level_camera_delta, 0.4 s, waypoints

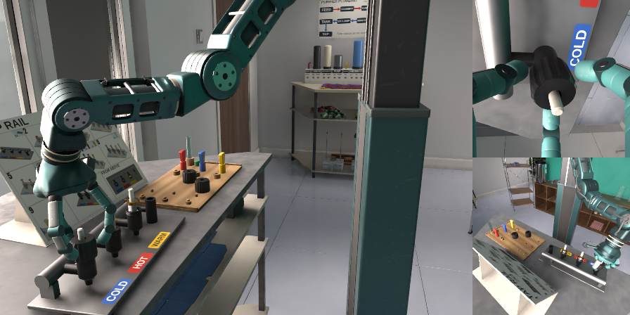R -276 337 635, 16 98 -11, 79 -19 -58, 50, tips 0 -33 152, 29 17 152, -29 17 152. Base. Camera 439, -1 29 96, 100 3 0

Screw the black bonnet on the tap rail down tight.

R501500500499398500501t500501500i500499500m500501500
